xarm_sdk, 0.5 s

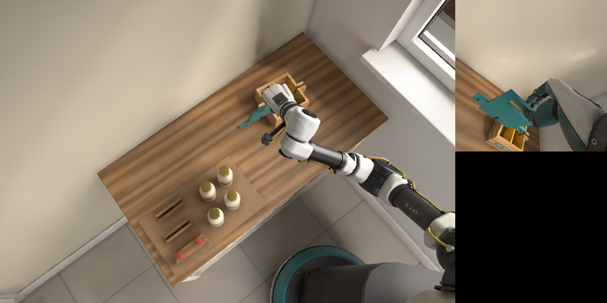R 495 -567 1110, 7 -33 -94, 71 -65 28, 2, tips 16 37 123, 22 54 126, 6 53 125, -9 40 61, -18 34 60. Base. Camera 493 -40 2170, 9 -30 -95, -97 -22 -2
arm.set_servo_cartesian([494.6, -566.9, 1110.4, 163.4, 11.0, 44.2])
arm.set_gripper_position(18)
arm.move_thumb(15.7, 36.6, 123.5)
arm.move_index(22.3, 53.7, 125.8)
arm.move_middle(6.0, 53.4, 125.0)
arm.move_ring(-9.3, 40.3, 61.1)
arm.move_little(-18.3, 34.4, 59.5)
base.move(0.0, 0.0, 0.0)

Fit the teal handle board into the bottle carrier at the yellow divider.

arm.set_servo_cartesian([503.6, -564.7, 1107.6, 163.6, 11.3, 44.2])
arm.set_gripper_position(0)
arm.move_thumb(19.3, 64.6, 110.6)
arm.move_index(20.4, 40.7, 120.5)
arm.move_middle(5.1, 41.3, 118.2)
arm.move_ring(-9.5, 40.4, 60.5)
arm.move_little(-17.3, 34.5, 59.8)
base.move(-3.6, -1.4, 0.0)
